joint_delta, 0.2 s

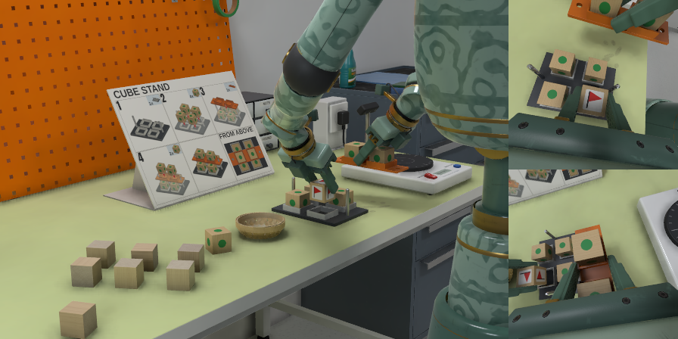R joints 18 26 -58 91 157 62 42, 441 -126 113, 64 9 -76, 13 -99 -1, 49. L joints 33 12 -58 54 88 -54 127, 438 15 75, 8 -61 -79, -99 -14 1, 39. Torso joints 498. Base. Camera -677 1153 523, 74 -62 -25, -65 -76 -2

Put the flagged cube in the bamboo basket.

R500500500501499501500492 L500523495549490489543488
